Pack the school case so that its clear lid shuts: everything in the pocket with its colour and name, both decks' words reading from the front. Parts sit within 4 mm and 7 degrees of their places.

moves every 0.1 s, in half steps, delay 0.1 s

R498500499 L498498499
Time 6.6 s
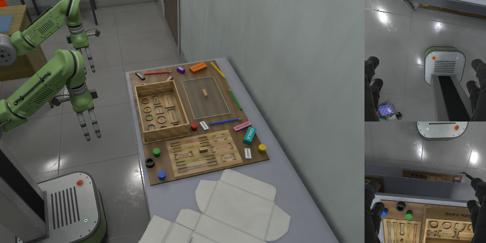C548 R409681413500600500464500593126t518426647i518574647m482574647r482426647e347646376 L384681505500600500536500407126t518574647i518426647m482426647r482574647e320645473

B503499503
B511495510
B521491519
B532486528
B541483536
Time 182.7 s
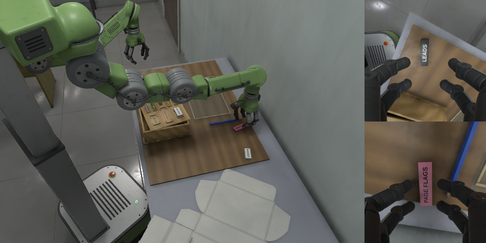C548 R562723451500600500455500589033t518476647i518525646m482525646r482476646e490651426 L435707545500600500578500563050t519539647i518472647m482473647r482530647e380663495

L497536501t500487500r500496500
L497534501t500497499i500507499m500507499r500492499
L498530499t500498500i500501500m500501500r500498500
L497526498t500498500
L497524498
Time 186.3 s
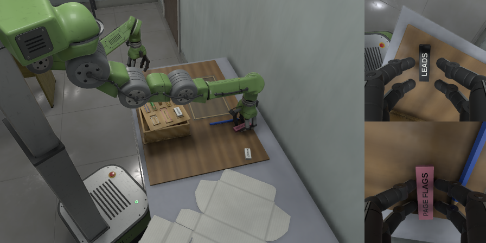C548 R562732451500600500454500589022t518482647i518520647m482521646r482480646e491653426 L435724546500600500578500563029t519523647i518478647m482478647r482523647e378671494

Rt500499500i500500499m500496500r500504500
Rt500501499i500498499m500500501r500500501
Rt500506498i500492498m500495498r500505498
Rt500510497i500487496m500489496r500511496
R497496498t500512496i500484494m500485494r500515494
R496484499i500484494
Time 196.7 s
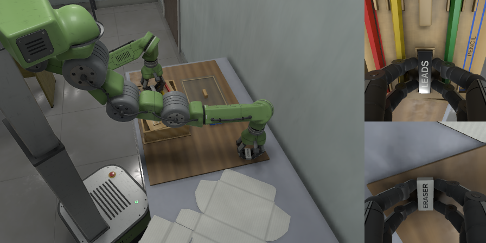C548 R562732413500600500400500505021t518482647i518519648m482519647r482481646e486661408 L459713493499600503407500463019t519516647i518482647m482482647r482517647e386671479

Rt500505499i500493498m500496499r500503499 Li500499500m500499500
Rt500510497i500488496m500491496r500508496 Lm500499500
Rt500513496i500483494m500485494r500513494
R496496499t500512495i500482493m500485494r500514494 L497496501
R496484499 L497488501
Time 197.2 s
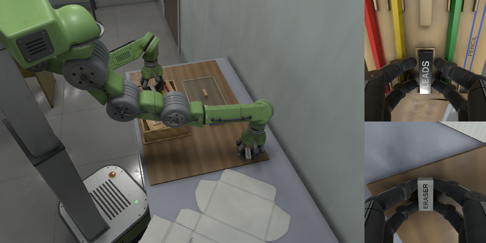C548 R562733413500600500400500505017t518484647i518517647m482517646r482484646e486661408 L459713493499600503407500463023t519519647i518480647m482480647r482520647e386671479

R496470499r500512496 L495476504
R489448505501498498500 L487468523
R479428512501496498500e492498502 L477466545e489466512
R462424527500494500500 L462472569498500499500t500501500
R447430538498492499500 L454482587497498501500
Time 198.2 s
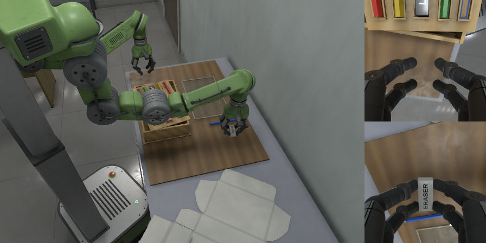C548 R542708428501600500400501495016t519485646i518517647m482516646r482484646e467662412 L445704522500600499407500463024t519520647i518480647m482480647r482520647e380664487

R406488566501486503500 L481500531
R404492565501486503500 L491500513
R404494565501486503500
R404498565501486503500 L498498499
R404500565501486503500
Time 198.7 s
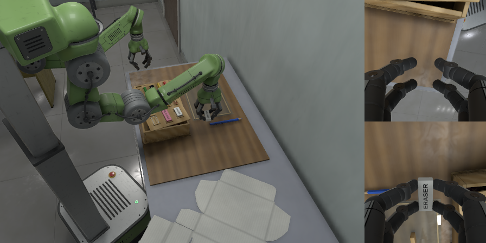C548 R517705445501600500402501483016t519485646i518517647m482516646r482484646e449665414 L441705530500600499407500463024t519520647i518480647m482480647r482520647e379664489

R400502560499486502500
R397500548499486502500
R391500517501486503500
R390502487501488503500
R392502462502490501500
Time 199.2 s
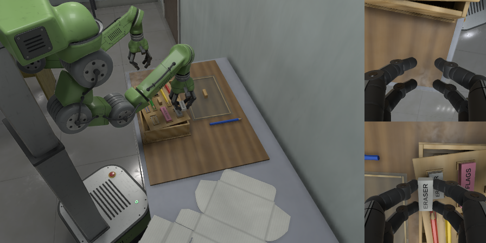C548 R490705458501600500405500470016t519485646i518517647m482516646r482484646e434666410 L441705530500600500407500463024t519520647i518480647m482480647r482520647e379664489

R398502451501490503500
R411504453501492503500e437490432 Le502502501
R430506461499494502500e467492463 Le500494500
R455510474e472498463 Le498496499
R479514488
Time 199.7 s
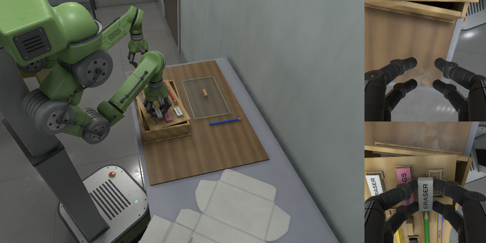C548 R466705447500600500407501463016t519485646i518517647m482516646r482484646e417667393 L441704530500600500407500463024t519520647i518480647m482480647r482520647e379663489

R491512496
hold
hold
hold
hold
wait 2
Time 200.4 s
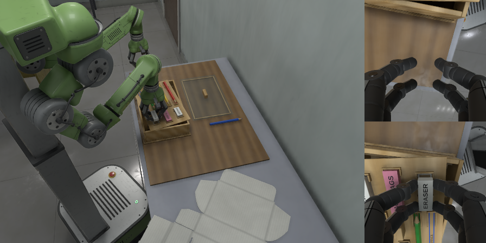C548 R463708446500600500407500462016t519485646i518517647m482516646r482484646e414667391 L441704530500600500407500463024t519520647i518480647m482480647r482520647e379663489

hold
R500506500497498501500 L499498497
R502514501496496499500
R502518501 L498498499
R500518500
R498514499
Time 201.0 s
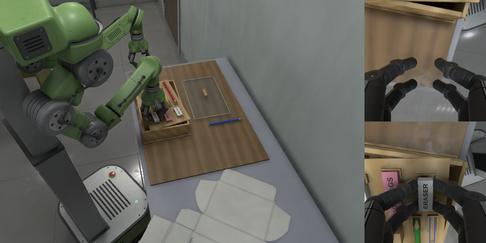C548 R464711446500600498408499461016t519485646i518517647m482516646r482484646e415668391 L441704530500600500407500463024t519520647i518480647m482480647r482520647e379663489

R497508498
hold
hold
hold
Rt500509497i500488496m500490497r500510497
Rt500503499i500496499m500497499r500503499
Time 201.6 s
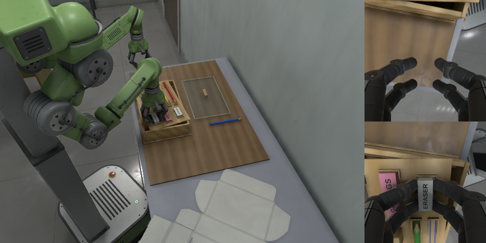C548 R463712446500600498408499461016t519484647i518517646m482516646r482484646e415669391 L441704530500600500407500463024t519520647i518480647m482480647r482520647e379663489

Rt500499500i500501500m500501500r500499500
Rt500499500r500499500
Rt500498500i500502500m500502500r500499500
Ri500503500m500503500r500498499
Rt500494500i500506501m500506501r500495500
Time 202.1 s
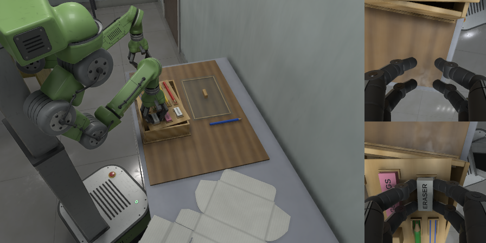C548 R463712446500600498408499461020t519481647i518518646m482517645r482481646e415669391 L441704530500600500407500463024t519520647i518480647m482480647r482520647e379663489

Ri500507500m500508501r500494500
Ri500506500m500507501r500496500
Rt500499499i500502500m500502500r500499500
Rm500499500
R498492499
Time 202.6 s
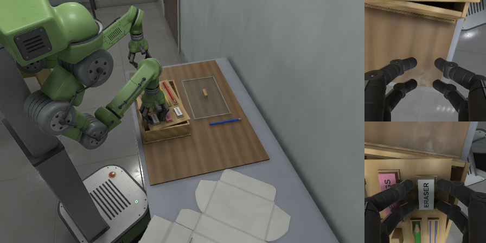C548 R464712446500600498408499461032t519476647i518525646m482525646r482476646e415669391 L441704530500600500407500463024t519520647i518480647m482480647r482520647e379663489

R498486499i500499500
R498480499
R498476499
R498476499
R498482499
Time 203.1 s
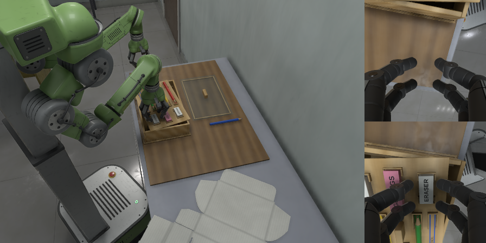C548 R464707446500600498408499461031t519476646i518524646m482523646r482477646e415666391 L441704530500600500407500463024t519520647i518480647m482480647r482520647e379663489

R498490499
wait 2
Rt500500501m500501501r500500501
Rt500493503i500507503m500508503r500493503
Rt500477505i500523505m500523505r500477505
Rt500460502i500540502m500538502r500460502
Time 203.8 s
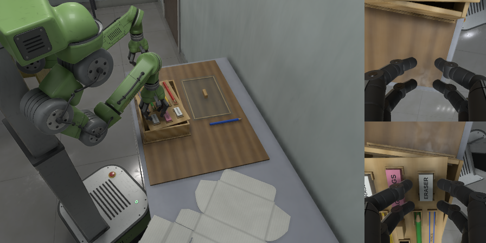C548 R464706446500600498408499461039t519472648i518527648m482528648r482473648e415665391 L441704530500600500407500463024t519520647i518480647m482480647r482520647e379663489

Rt500462498i500542497m500541497r500458497
Rt500473495m500530495r500470495
Rt500486496i500515496
hold
hold
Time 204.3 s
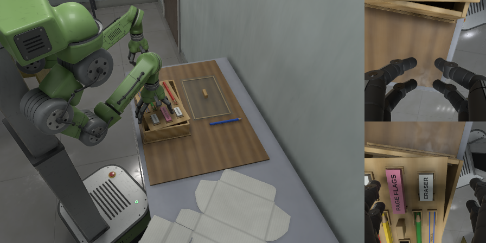C548 R464706446500600498408499461126t519427647i518573647m482573647r482427647e415665391 L441704530500600500407500463024t519520647i518480647m482480647r482520647e379663489

hold
R503498502t500506500i500497500m500497500r500503500
R510498507t500514500i500492500m500491500r500509500
R518498513i500488500m500488500r500512500
R526500518t500510500i500489500m500488500r500512500
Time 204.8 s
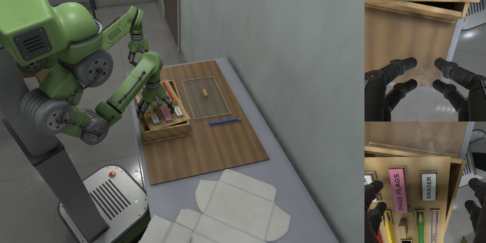C548 R466706448500600498408499461112t519437647i518566647m482565647r482435647e417665394 L441704530500600500407500463024t519520647i518480647m482480647r482520647e379663489

R536500525500494500500t500506500i500489500m500489500r500511500
R546498532501486498500t500504500i500489500m500488500r500512500
R553498536502480497500t500504500i500489500m500488500r500512500
R558498540502476497500t500505500i500489500m500488499r500512499
R562498538502472497500t500507500i500489496m500488494r500512494
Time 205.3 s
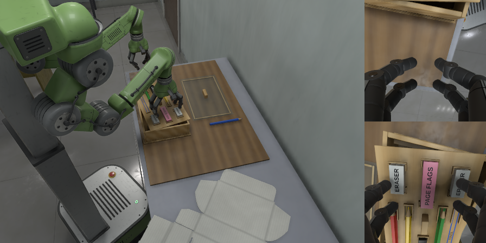C548 R477706456501600498413500451090t519445647i518551647m482549647r482451647e425665402 L441704530500600500407500463024t519520647i518480647m482480647r482520647e379663489

R564498534504468498500t500508500i500489492m500488489r500512489
R565498526505466496500t500509499i500488486m500488485r500512485
R568498518505464496500t500509495i500488487m500489489r500511489
R570498507505462496500t500509491i500489491m500490494r500510494
R572500501503460495500t500509489i500490497m500490499r500510499
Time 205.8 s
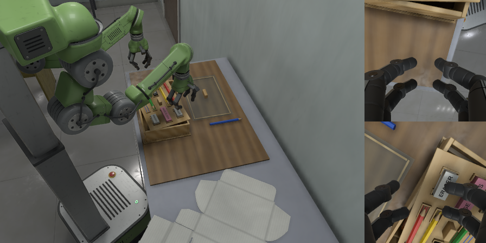C548 R496706463502600501432502426057t519458644i518531632m482530631r482470631e437664413 L441704530500600500407500463024t519520647i518480647m482480647r482520647e379663489

R571502496503460495500t500512489i500494499m500495500r500505500
R572504491505460496500t500510493i500495500m500495500r500505500
R572506491504460498500t500508496i500495500m500496500r500504500
R572508491504460498500t500507499i500495500
R572510491504460498500t500506499
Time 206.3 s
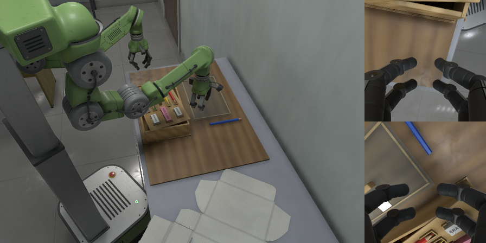C548 R518708462502600506468506405030t518474631i518521631m482520631r482480631e452661419 L441704530500600500407500463024t519520647i518480647m482480647r482520647e379663489

R571514493506460499500t500505500
R568518493506462499500t500504500
R566524492504464498500t500500499i500497499m500497499r500503499
R563530493504468498500t500502498i500494497m500494497r500506497
R556536493504472498500t500501500i500501500m500501500r500500499
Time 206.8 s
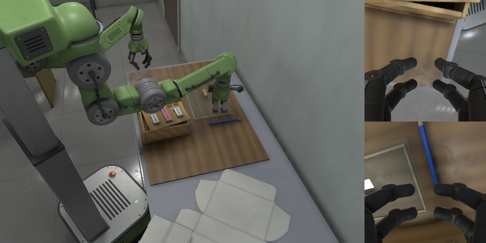C548 R535713461499600509499509400023t518479630i518518630m482518630r482482630e464658422 L441704530500600500407500463024t519520647i518480647m482480647r482520647e379663489

R542542495504476498500m500502501r500498501
R531544497504480498500
R518542498501484498500
R508536498501488498500
R501526498501492498500
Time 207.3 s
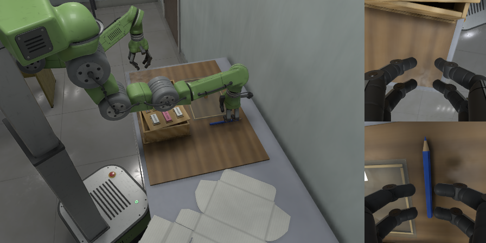C548 R545724460497599511519512402023t518481631i518519630m482519631r482481631e475658423 L441704529500600500407500463024t519520647i518480647m482480647r482520647e379663489

R500516500
hold
hold
hold
hold
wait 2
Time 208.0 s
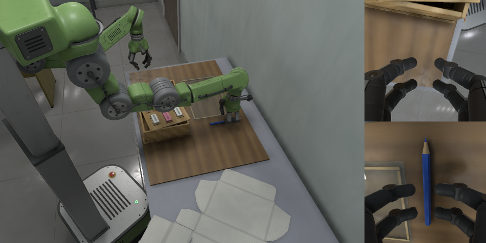C548 R545728460497599512521512403023t518481631i518519630m482519631r482481631e475659424 L441704530500600500407500463024t519520647i518480647m482480647r482520647e379663489

hold
R494510501
R493524503500498500500
R494532501
R497532501
R498524499
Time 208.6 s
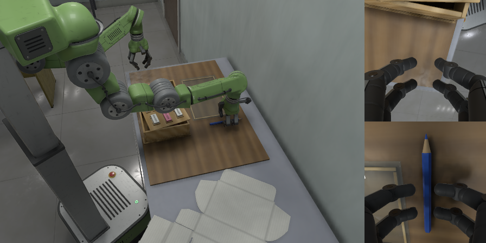C548 R544733460497599512522512403023t518481631i518519630m482519631r482481631e475661424 L441704530500600500407500463024t519520647i518480647m482480647r482520647e379663489

R498516499
hold
hold
hold
hold
Rt500506500i500495500m500495500r500505500
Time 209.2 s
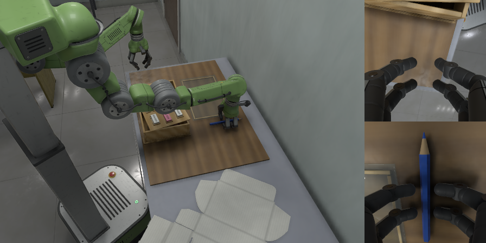C548 R544736460497599512522512403023t518481631i518519630m482519631r482481631e476662424 L441704529500600500407500463024t519520647i518480647m482480647r482520647e379663489

hold
Ri500495500m500495500r500505500
Rt500503500i500495500m500495500r500505500
Rt500502500i500495500m500495500r500505500
Rt500503500i500495500m500495500r500505500
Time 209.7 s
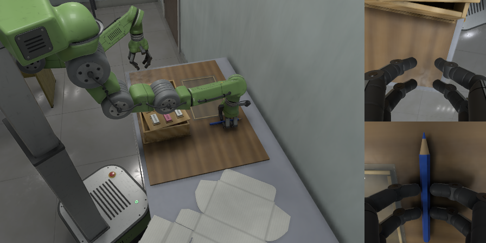C548 R545736460497599512522512403009t518487631i518512630m482512631r482488631e476662424 L441704530500600500407500463024t519520647i518480647m482480647r482520647e379663489

Rt500503500i500495500m500498500r500501500
Rt500499499i500499499m500499499r500502499
Rt500501498i500496497m500495497r500505497
Rt500502497i500495496m500494496r500507496
R497496501
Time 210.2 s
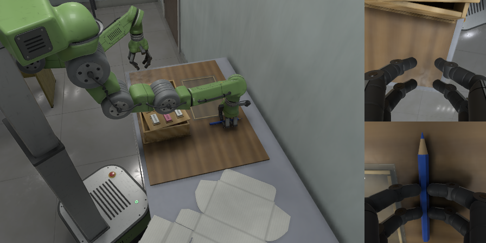C548 R544736460497599512522512403006t518488630i518510630m482510630r482489631e476662424 L441704529500600500407500463024t519520647i518480647m482480647r482520647e379663489

R497488501
R498478499t500504499i500495498m500494497r500508496
R498468499t500504498i500494497m500493496r500509495
R498468499t500505498i500493497m500492496
R497472501
